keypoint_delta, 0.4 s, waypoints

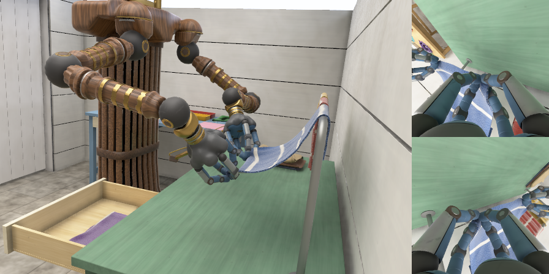R 95 324 951, 59 69 41, 56 -72 41, 8, tips 0 -16 176, 8 -1 173, 1 12 174, -15 0 175. L 174 324 1172, 20 69 -69, -17 72 67, 4, tips 0 12 177, 8 0 175, 2 -12 177, -15 0 177. Base. Camera 1343, 2 22 98, 100 -7 0

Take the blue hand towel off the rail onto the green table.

R469494512486504507480518500t500507496i495501497m499490495r510500495 L468494510485507506486516511t500491495i491500495m499515491r515500491 B500500500
